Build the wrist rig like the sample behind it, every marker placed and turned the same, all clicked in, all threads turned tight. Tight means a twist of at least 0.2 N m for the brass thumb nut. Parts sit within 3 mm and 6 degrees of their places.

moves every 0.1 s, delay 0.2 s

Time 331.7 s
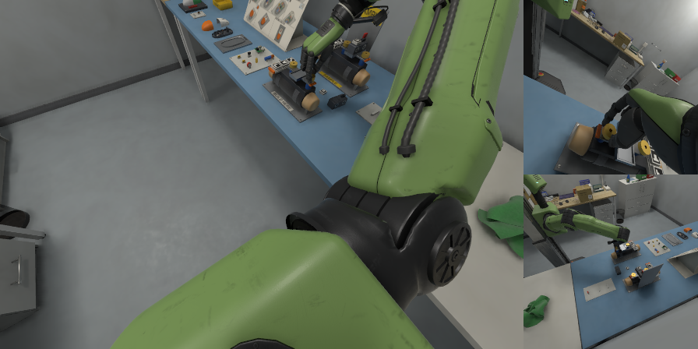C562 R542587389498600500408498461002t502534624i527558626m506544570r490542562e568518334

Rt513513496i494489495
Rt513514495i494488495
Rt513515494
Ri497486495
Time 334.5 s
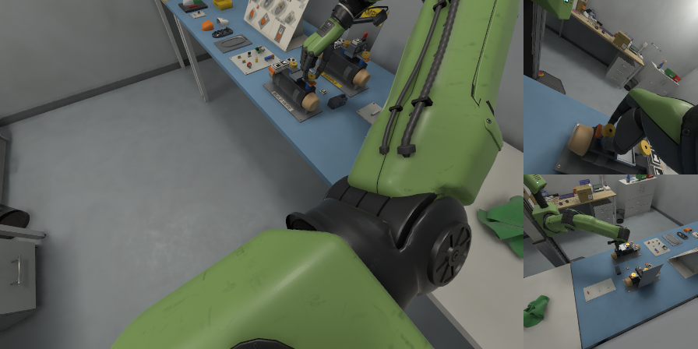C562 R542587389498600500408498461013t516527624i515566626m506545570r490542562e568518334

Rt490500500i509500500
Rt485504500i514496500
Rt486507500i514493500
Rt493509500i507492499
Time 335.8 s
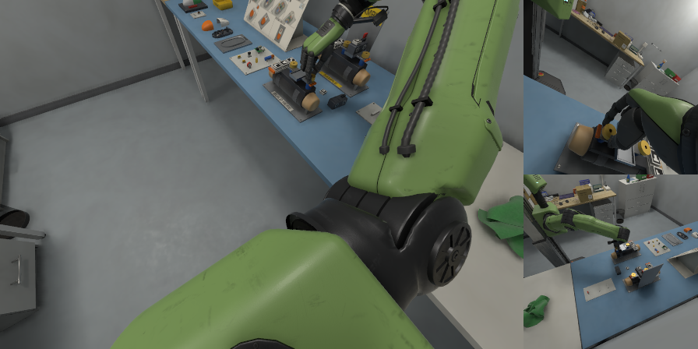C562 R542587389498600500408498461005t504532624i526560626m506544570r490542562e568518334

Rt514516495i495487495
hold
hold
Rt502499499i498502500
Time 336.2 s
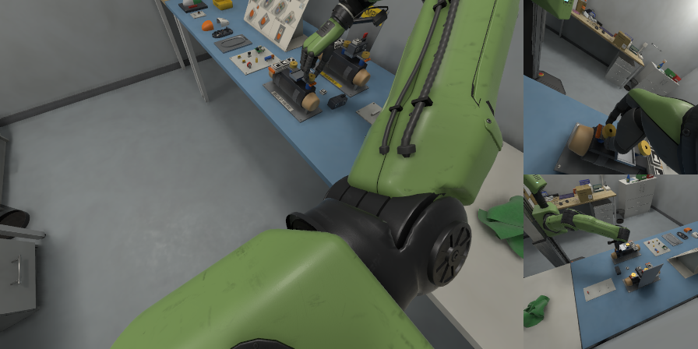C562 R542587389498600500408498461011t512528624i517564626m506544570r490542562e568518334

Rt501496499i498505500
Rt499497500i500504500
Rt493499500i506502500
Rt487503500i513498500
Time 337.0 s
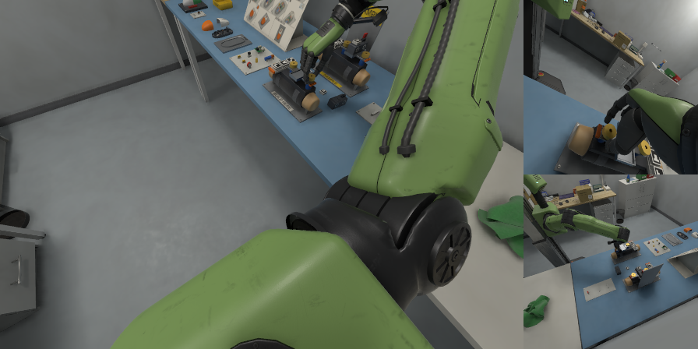C562 R542587389498600500408498461012t503528624i528566626m506544570r490542562e568518334

Rt512515497i492485495
Rt513510499i494490497
Rt513509498i494491496
Rt514510498
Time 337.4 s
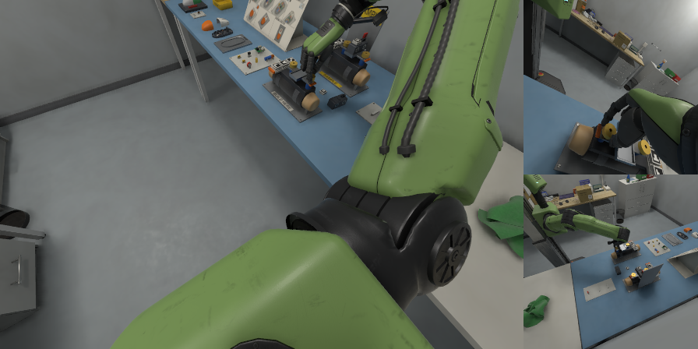C562 R542587389498600500408498461001t501535624i528557625m506544570r490542562e568518334

Rt513511497i494490495
Rt513513496i494489495
Rt513514495i494488495
Rt512515494i495487495
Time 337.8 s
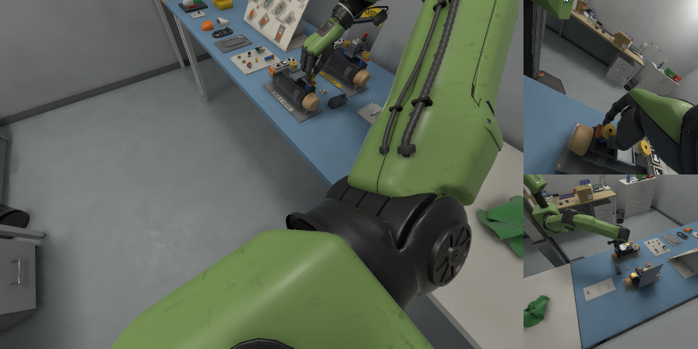C562 R542587389498600500408498461006t505531625i525560626m506544570r490542562e568518334

Rt511516494
hold
Rt503500500i499502500
Rt502497500i499505500
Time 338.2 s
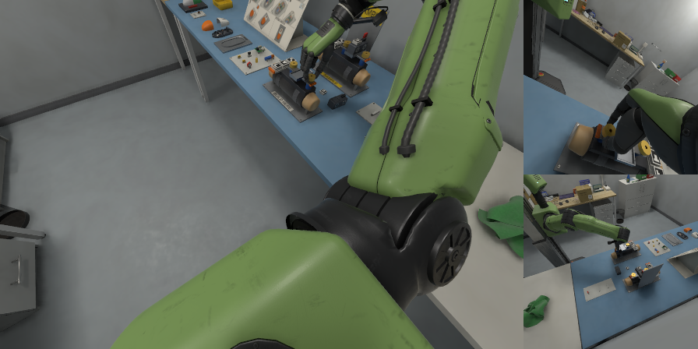C562 R542587389498600500408498461010t514529624i516563626m506544570r490542562e568518334

Rt501496500i499505500
Rt496498500i503503500
Rt489501500i510500500
Rt484505500i514495500
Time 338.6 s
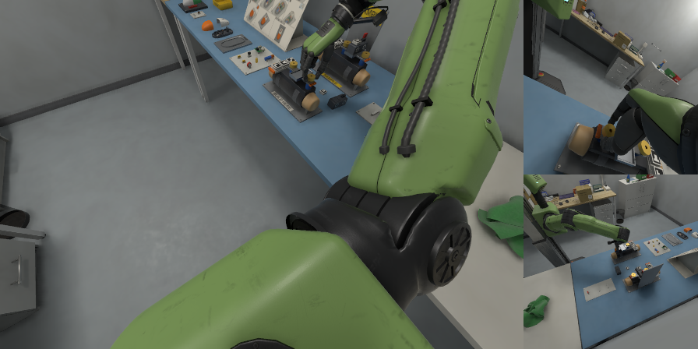C562 R542587389498600500408498461016t516525624i515568626m506545570r490542562e568518334

Rt486508500i513493500
Rt495509499i505491499
Rt505512499i497488498
Rt511514498i492486496
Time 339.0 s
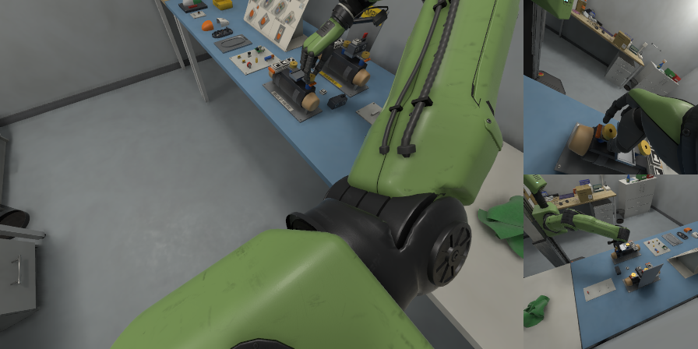C562 R542587389498600500408498461008t499531624i531563626m506544570r490542562e568518334

Rt513510499
Rt513509499
Rt513510498i495491496
Rt513510497i494490496
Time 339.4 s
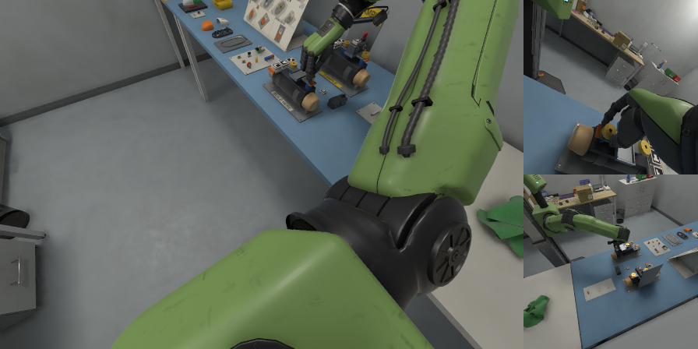C562 R542587389498600500408498461002t502534624i527557625m506544570r490542562e568518334

Rt514512496i494490495
Rt514513496i494489495
Rt514514495i494488495
Ri495487495
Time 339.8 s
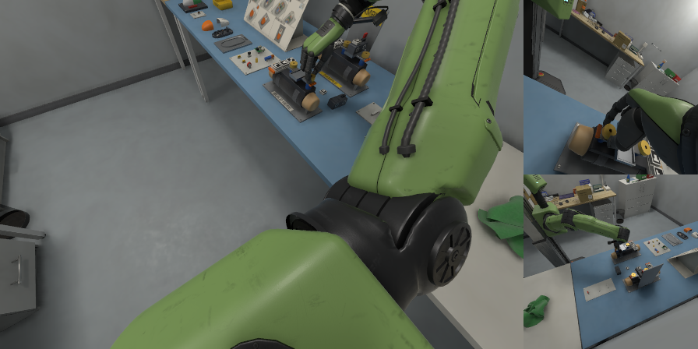C562 R542587389498600500408498461006t505531624i524560626m506544570r490542562e568518334

Rt511517494
Rt505501499i498501500
Rt503498499i499504500
Rt502496500i499505500
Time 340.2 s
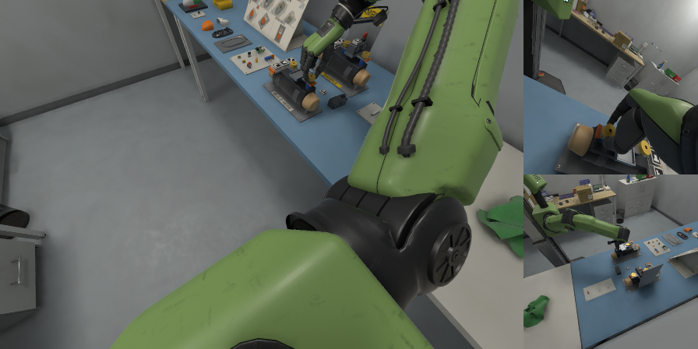C562 R542587389498600500408498461010t513528624i516563625m506544570r490542562e568518334

Rt498497500i501503500
Rt492499500i508501500
Rt486504500i513496500
Rt485508500i514493500
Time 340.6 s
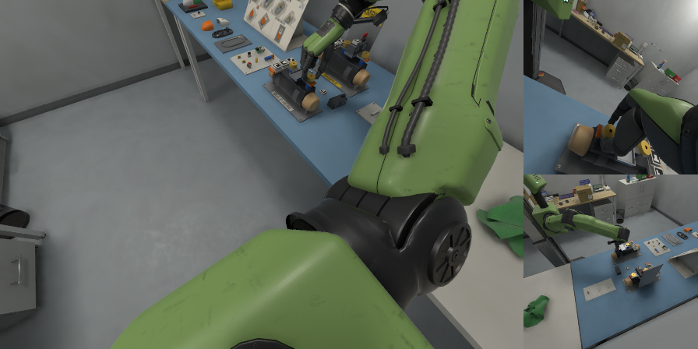C562 R542587389498600500408498461016t515525624i515568626m506545570r490542562e568518334

Rt491509500i508492500
Rt501511499i500490498
Rt509513498i493487496
Rt512514498i492486496
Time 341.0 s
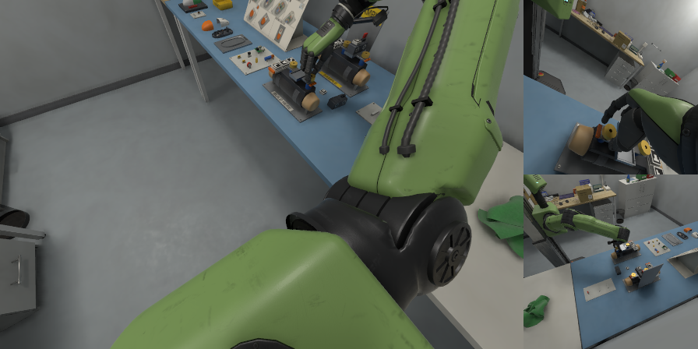C562 R542587389498600500408498461007t499531624i531562626m506544570r490542562e568518334

Rt513509499i494490497
hold
Rt514510498i495490496
Rt514511497i494490495
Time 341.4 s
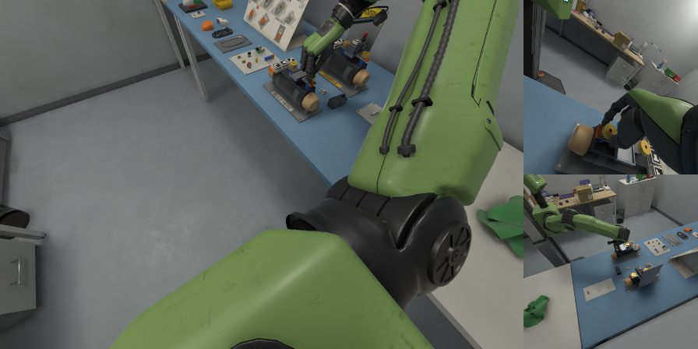C562 R542587389498600500408498461003t502534624i527558626m506544570r490542562e568518334

Rt514512496i493489495
Rt514514495i493488495
Rt514515495
Ri497486495
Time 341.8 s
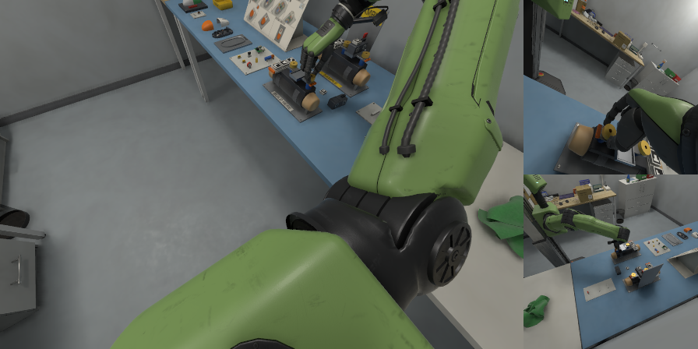C562 R542587389498600500408498461007t505531624i523561626m506544570r490542562e568518334

Rt510518494
Rt504500500i498502500
Rt503497499i499505500
Rt501497500
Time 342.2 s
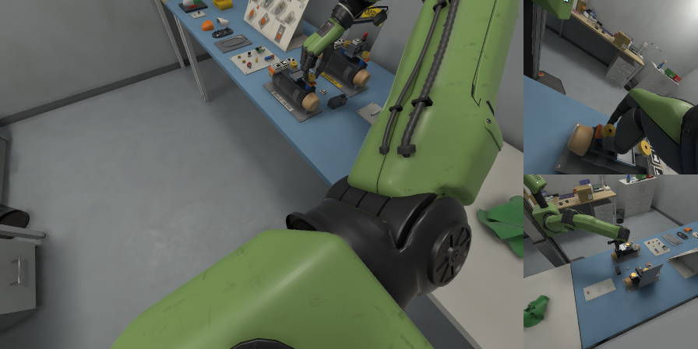C562 R542587389498600500408498461011t515528624i515564626m506544570r490542562e568518334

Rt495499500i505502500
Rt488502500i512498500
Rt484506500i515494500
Rt488508499i511492499
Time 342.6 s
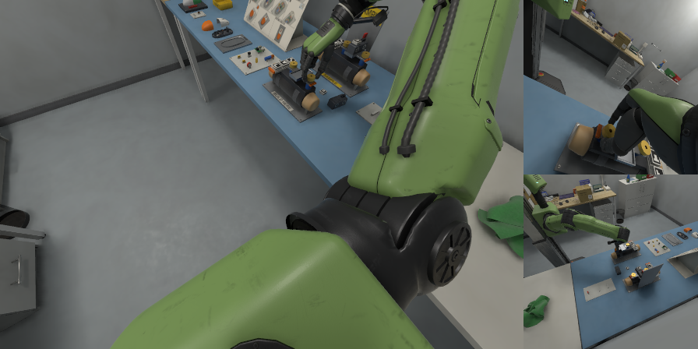C562 R542587389498600500408498461016t515525624i516568626m506545570r490542562e568518334

Rt497510500i503491499
Rt506513499i495488497
Rt511515498i492486496
Rt514510499i494490497
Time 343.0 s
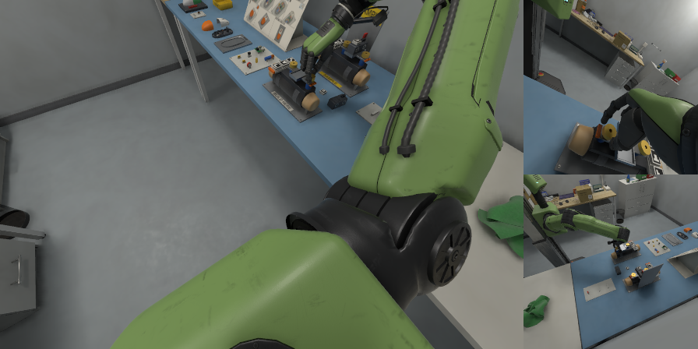C562 R542587389498600500408498461003t500533624i530559625m506545570r490542562e568518334

hold
Rt514510498i495490496
Rt513512496i494490495
Rt513513496i493490495
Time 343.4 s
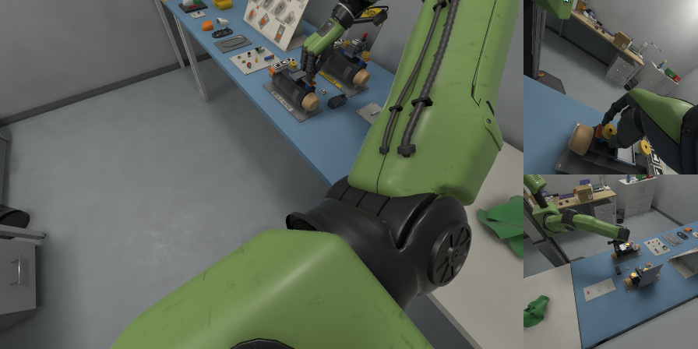C562 R542587389498600500408498461004t503532625i527558626m506545570r490542562e568518334

Rt513514495i493489495
Rt512515495i494488495
Rt511516494
Rt509517494
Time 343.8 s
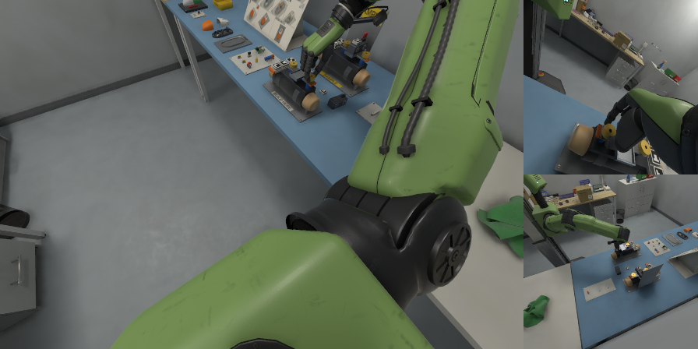C562 R542587389498600500408498461009t508529625i521562626m506545570r490542562e568518334

Rt503500499i498502500
Rt502497499i499504500
Rt501496500i499505500
Rt497498500i502504500
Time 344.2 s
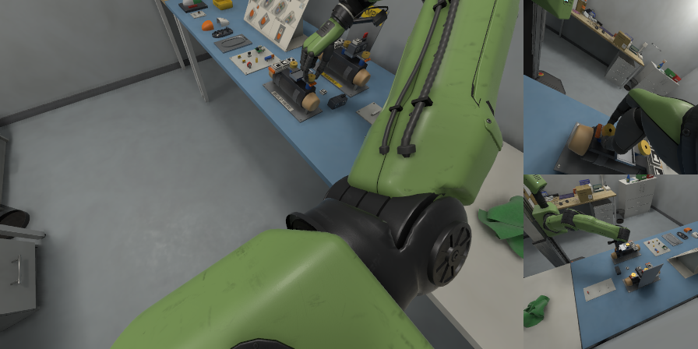C562 R542587389498600500408498461011t515528624i516564626m506545570r490542562e568518334

Rt490500500i508501500
Rt485505500i514496500
Rt486508500i514492500
Rt493509500i507491500
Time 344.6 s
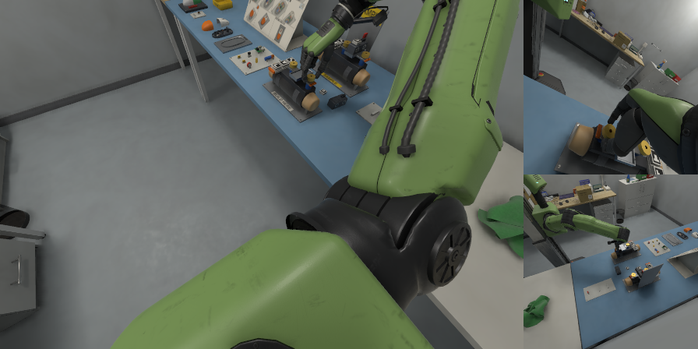C562 R542587389498600500408498461016t512525624i518569626m506545570r490542562e568518334

Rt503511499i498489498
Rt510514498i492486496
Rt512514498i493487496
Rt513509499i495491497
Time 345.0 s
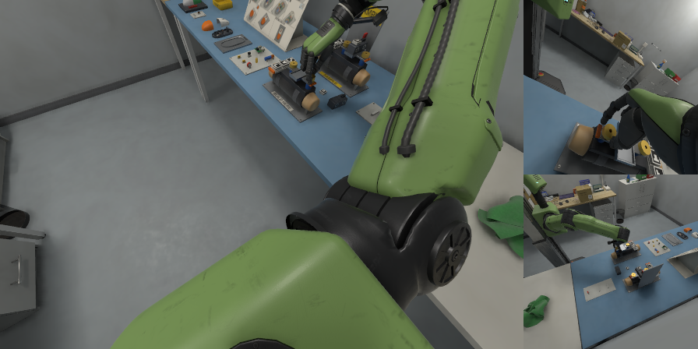C562 R542587389498600500408498461002t500534624i530558625m506545570r490542562e568518334

Ri494491496
Rt514510498
Rt514511496i494490495
Rt514513495i494489495
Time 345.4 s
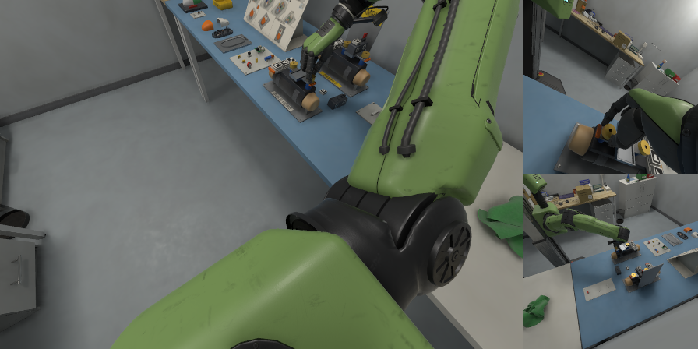C562 R542587389498600500408498461002t502534624i527558626m506545570r490542562e568518334

Rt514514495i494488495
Ri495487495
Rt511516495
hold
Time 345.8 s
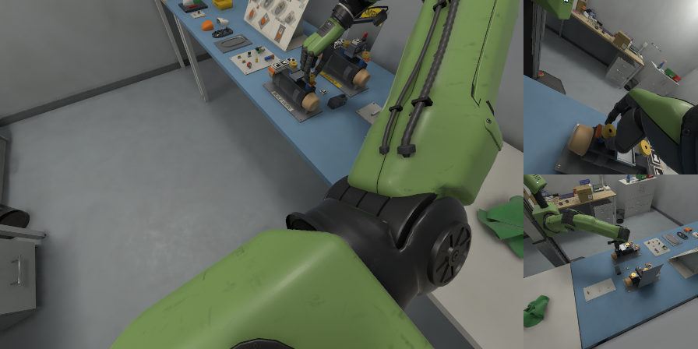C562 R542587389498600500408498461009t510529624i519563626m506545570r490542562e568518334

Rt503499499i499503500
Rt502496499i499506500
Rt500496500i500505500
Rt493498500i506502500
